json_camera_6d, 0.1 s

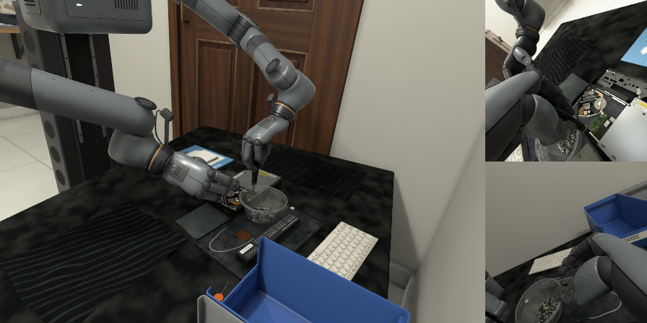R -32 46 647, 69 28 67, 55 39 -73, 8, tips 17 29 123, 25 64 125, 6 44 75, -13 40 67. L 34 7 775, -6 91 41, 80 -20 57, 8, tips 16 -33 123, 24 -58 124, 6 -58 124, -14 -43 56. Base. Camera 960, 7 -90 -44
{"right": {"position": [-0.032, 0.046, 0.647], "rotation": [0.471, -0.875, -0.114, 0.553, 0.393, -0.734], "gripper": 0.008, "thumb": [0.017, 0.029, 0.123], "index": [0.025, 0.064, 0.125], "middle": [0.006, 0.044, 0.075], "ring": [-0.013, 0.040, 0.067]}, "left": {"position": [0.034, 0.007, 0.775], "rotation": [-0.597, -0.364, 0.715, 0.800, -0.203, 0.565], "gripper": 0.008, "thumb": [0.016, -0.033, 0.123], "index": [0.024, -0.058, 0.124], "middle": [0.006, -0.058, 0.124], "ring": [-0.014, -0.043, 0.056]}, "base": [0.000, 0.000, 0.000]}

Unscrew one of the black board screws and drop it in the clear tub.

{"right": {"position": [-0.032, 0.046, 0.647], "rotation": [0.472, -0.874, -0.114, 0.553, 0.394, -0.735], "gripper": 0.008, "thumb": [0.017, 0.029, 0.123], "index": [0.025, 0.064, 0.125], "middle": [0.006, 0.044, 0.074], "ring": [-0.013, 0.040, 0.066]}, "left": {"position": [0.032, 0.008, 0.774], "rotation": [-0.828, -0.273, 0.490, 0.558, -0.320, 0.766], "gripper": 0.000, "thumb": [0.021, -0.070, 0.106], "index": [0.023, -0.038, 0.115], "middle": [0.006, -0.040, 0.113], "ring": [-0.013, -0.042, 0.057]}, "base": [0.000, 0.000, 0.000]}
